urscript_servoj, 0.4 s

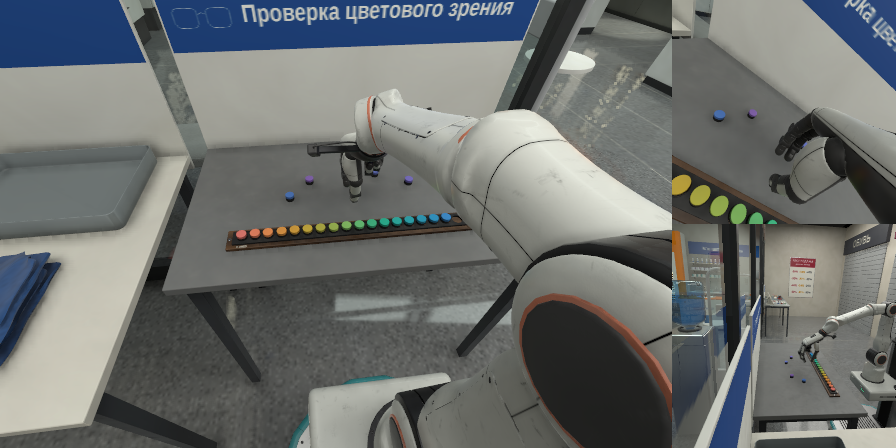R joints -4 -9 120 -16 35 1, 586 40 79, 4 -1 -100, 100 -2 4, 34, tips 22 38 177, 34 94 178, 9 94 179, -14 57 94, -30 55 85. Torso joints 318. Base. Camera 20 147 564, 67 -8 -73, -11 -99 0
servoj([-0.0640, -0.1513, 2.0858, -0.2870, 0.6146, 0.0166])
rq_move(191)
set_thumb([0.022, 0.038, 0.177])
set_index([0.034, 0.094, 0.178])
set_middle([0.009, 0.094, 0.179])
set_ring([-0.014, 0.057, 0.094])
set_little([-0.030, 0.055, 0.085])
set_torso([0.318])
set_base([0.000, 0.000, 0.0000])

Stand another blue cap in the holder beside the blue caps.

servoj([-0.2717, -0.0188, 1.9526, -0.5135, 0.6622, 0.3427])
rq_move(190)
set_middle([0.009, 0.094, 0.178])
set_ring([-0.014, 0.057, 0.093])
set_little([-0.030, 0.056, 0.084])
set_base([0.000, 0.000, 0.0001])
